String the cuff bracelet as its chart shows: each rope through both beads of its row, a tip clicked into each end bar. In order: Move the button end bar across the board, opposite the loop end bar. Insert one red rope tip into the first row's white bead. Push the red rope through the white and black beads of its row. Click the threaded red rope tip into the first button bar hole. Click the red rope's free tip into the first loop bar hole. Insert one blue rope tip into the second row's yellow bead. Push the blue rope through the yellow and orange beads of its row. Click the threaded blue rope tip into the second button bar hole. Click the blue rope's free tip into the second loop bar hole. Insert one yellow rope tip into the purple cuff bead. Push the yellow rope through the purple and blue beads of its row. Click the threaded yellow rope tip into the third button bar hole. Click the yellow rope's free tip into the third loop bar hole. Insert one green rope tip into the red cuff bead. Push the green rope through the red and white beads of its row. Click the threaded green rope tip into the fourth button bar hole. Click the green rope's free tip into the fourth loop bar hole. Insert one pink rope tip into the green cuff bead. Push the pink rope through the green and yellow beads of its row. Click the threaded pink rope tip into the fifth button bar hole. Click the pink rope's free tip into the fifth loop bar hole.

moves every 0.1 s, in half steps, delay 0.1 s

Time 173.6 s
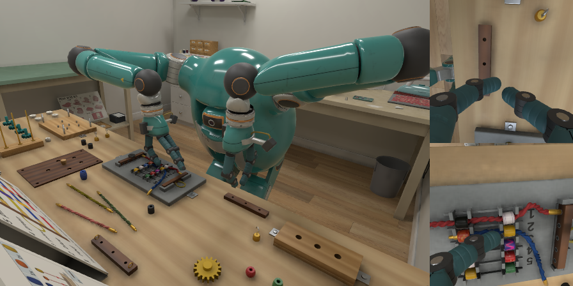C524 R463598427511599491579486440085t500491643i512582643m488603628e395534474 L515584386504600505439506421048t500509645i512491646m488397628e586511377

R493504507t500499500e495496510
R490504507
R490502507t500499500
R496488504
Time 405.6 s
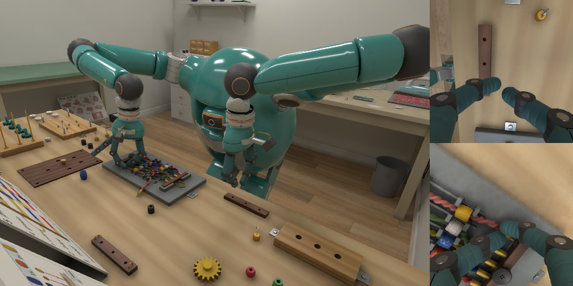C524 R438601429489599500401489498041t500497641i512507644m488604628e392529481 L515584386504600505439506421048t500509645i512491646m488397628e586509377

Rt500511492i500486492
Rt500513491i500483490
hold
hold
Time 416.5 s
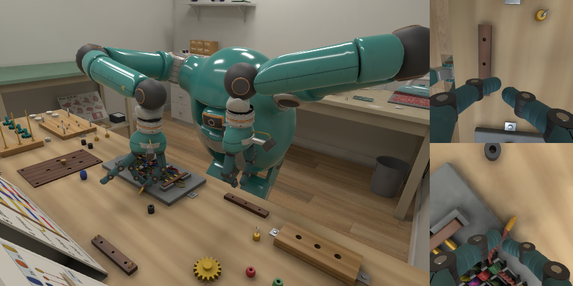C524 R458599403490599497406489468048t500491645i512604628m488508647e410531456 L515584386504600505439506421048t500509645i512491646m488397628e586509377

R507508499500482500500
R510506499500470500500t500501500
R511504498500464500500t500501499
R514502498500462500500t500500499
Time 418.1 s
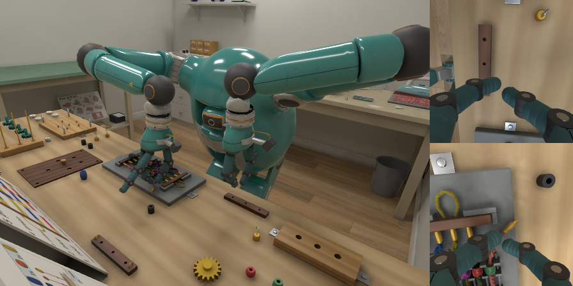C524 R465597403493599492436490424047t500491645i512604628m488508646e411530455 L515584386504600505439506421048t500509645i512491646m488397628e586509377

hold
R494492503500510500500
R487484504500520500500
R484482504499522501500
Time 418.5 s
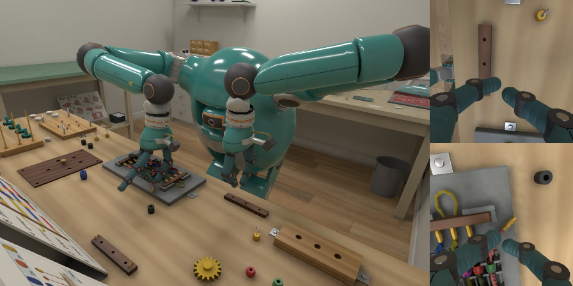C524 R463595403493599493431490428047t500491645i512604628m488508646e411529456 L515584386504600505439506421048t500509645i512491646m488397628e586509377

R486484502500522500500
R493490501
R499496501500504500500
hold
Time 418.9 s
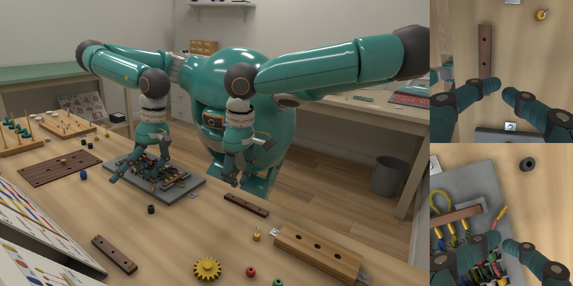C524 R461593403492599493424490436047t500491645i512604628m488508646e410528457 L515584386504600505439506421048t500509645i512491646m488397628e586509377

hold
R509522489500488500500
R519542479500478500500
R516538485500484500500
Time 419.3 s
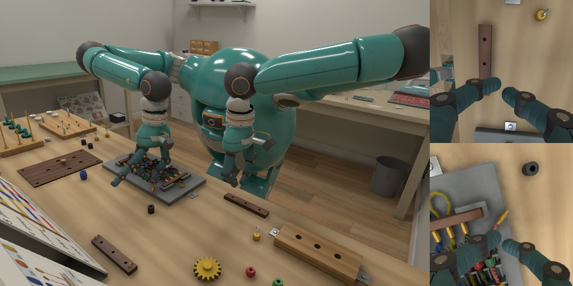C524 R463597401493599493430490430047t500491645i512604628m488508646e412531455 L515584386504600505439506421048t500509645i512491646m488397628e586509377

R506520495500492500500
R503512500500488500500
R503508500500478500500t500499500
R503504500500472500500t500499499
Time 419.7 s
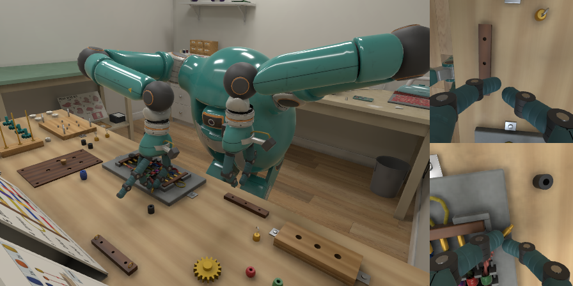C524 R464600401493599492438489422045t500494644i512604628m488508646e412533454 L515584386504600505439506421048t500509645i512491646m488397628e586509377

R501502501500474500500e496498504
R501504501500484500500t500499498
R501504501
R501504499t500500499
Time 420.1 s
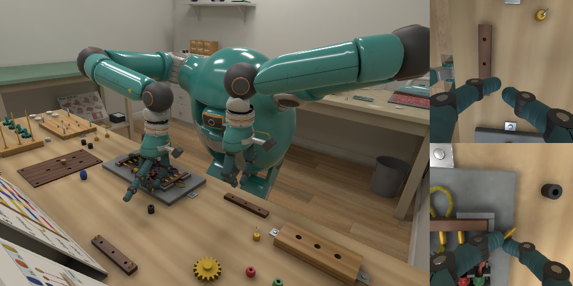C524 R464600401494599491448489415045t500494642i512604628m488508646e411532455 L515584386504600505439506421048t500509645i512491646m488397628e586509377

Rt500501500m500500501
Rt500502501
R501504501t500503501m500501502
Rt500504501m500502502
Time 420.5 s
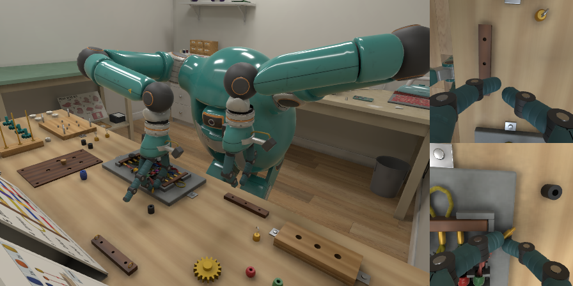C524 R464600401494599491448489415044t500495642i512604628m488508647e411532455 L515584386504600505439506421048t500509645i512491646m488397628e586509377

Rt500508498m500494497
Rt500511495m500491494
Rt500511492m500490494
Rt500508494m500488493
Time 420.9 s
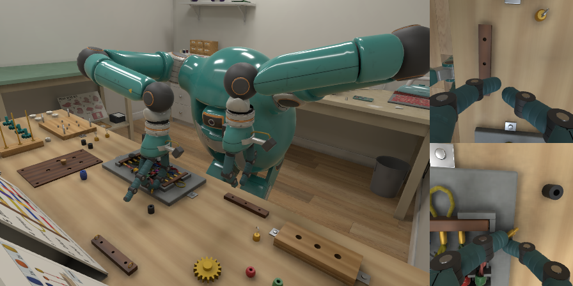C524 R464600401494599491448489415039t500499642i512604628m488508645e411533455 L515584386504600505439506421048t500509645i512491646m488397628e586509377

Rt500505494m500484491
Rt500504495m500481490
hold
hold
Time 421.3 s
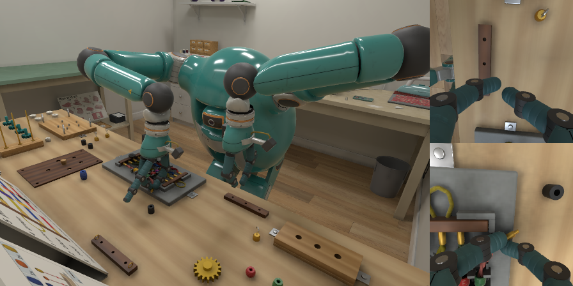C524 R464601401494599491448489415041t500496641i512604628m488505644e411533455 L515584386504600505439506421048t500509645i512491646m488397628e586509377

Rt500502501m500497499
Rt500506499m500496499
Rt500510496m500494498
Rt500513492m500491496
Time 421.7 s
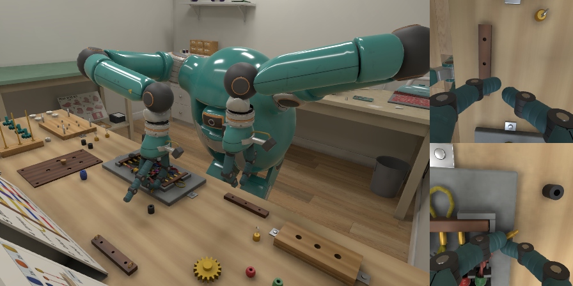C524 R464601401494599491448489415040t500497642i512604628m488506645e411533455 L515584386504600505439506421048t500509645i512491646m488397628e586509377

Rt500513491m500488494
Rt500515490m500486492
Rt500522486m500483490
Rt500524484
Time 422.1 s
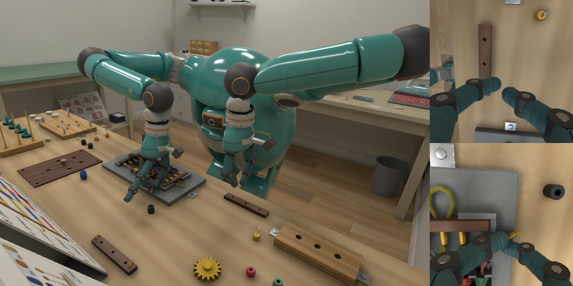C524 R464601401494599491448489415038t500500641i512604628m488507645e411533455 L515584386504600505439506421048t500509645i512491646m488397628e586509377

hold
Rt500523483
Rt500523483
Rt500523483
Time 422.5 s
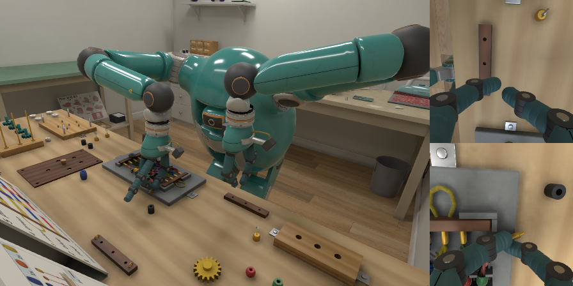C524 R464601402494599491448490415036t500504641i512604628m488509645e411533455 L515584386504600505439506421048t500509645i512491646m488397628e586509377

hold
hold
hold
R497498500499486499500
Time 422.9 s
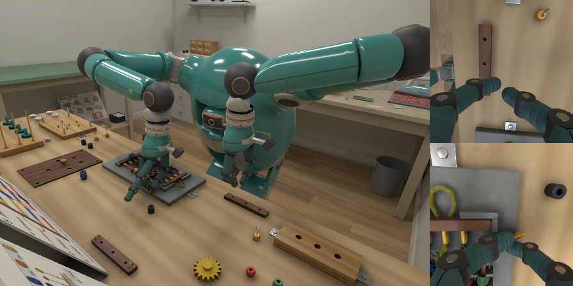C524 R464601402494599492448490415035t500505641i512604628m488510645e411533455 L515584386504600505439506421048t500509645i512491646m488397628e586509377

R497494506499470499500
R498494510500458500500t500503493
R498498513500450500500t500498496
R500500514500448500500e485500514
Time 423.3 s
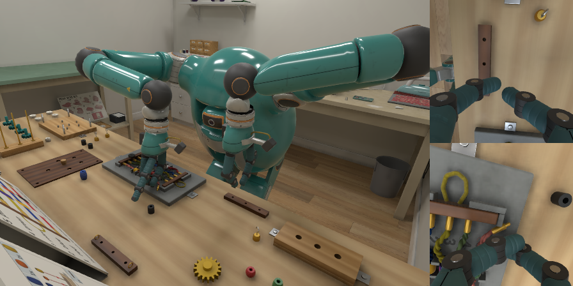C524 R464600403497599490475489404023t500511634i512604628m488499640e409533457 L515584386504600505439506421048t500509645i512491646m488397628e586509377

R500500508500466500500e490498510
Rt500504495
Rt500505494
R500500500500500500500t500506494 L500500500
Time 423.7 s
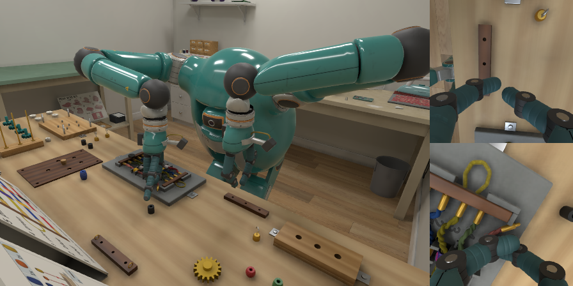C524 R464600404499599489489489401024t500509632i512604628m488497639e407533458 L515584386504600505439506421048t500509645i512491646m488397628e586510377

R500494500t500506494
R499486499t500506494
R499478499t500505494
R500476500
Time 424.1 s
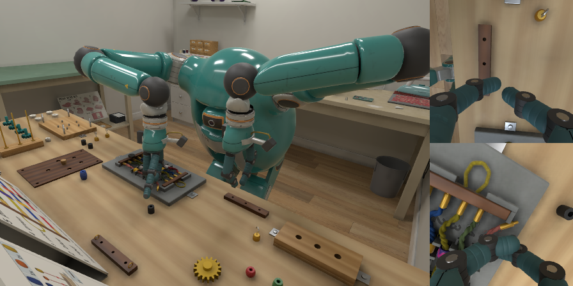C524 R464597404499599489490489401024t500509631i512604628m488497639e407532459 L515584386504600505439506421048t500509645i512491646m488397628e586510377

R500484500t500505494
hold
Rt500506494
R500500500t500506494
Rt500504495m500502502
Rt500490505m500519508
Rt500487504
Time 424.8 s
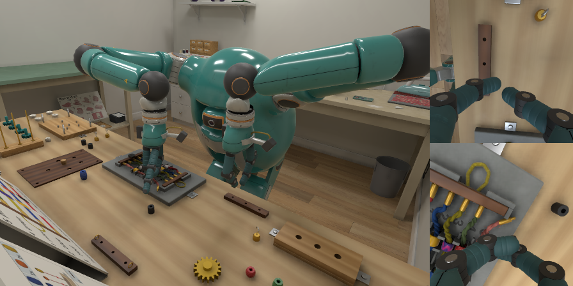C524 R464595404499599489490489401025t500508631i512604628m488497639e407531459 L515584386504600505439506421048t500509645i512491646m488397628e586510377

Rt500487504m500519507
Rt500487503
Rt500487504
hold
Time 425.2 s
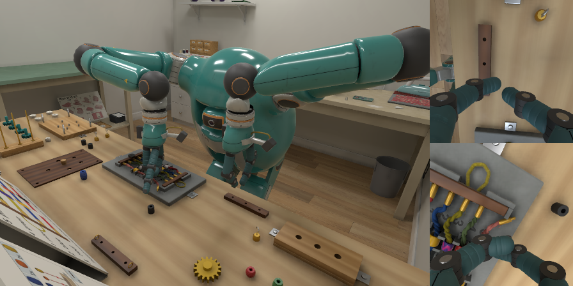C524 R464595404499599489490489401030t500502631i512604628m488496638e407531459 L515584386504600505439506421048t500509645i512491646m488397628e586510377

Rm500520508
hold
Rm500504501
Rt500499502
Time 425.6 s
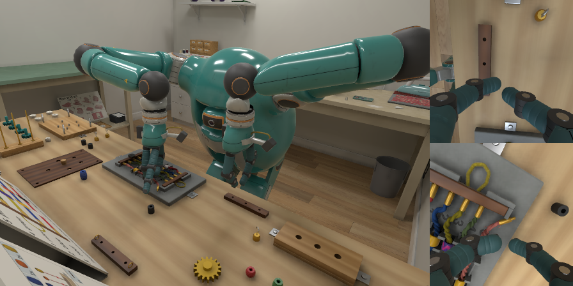C524 R464595404499599489490489401052t500491635i512604628m488517647e407531459 L515584386504600505439506421048t500509645i512491646m488397628e586510377

Rt500497504
Rt500495506
Rt500501504m500497500
Rt500504505m500490500
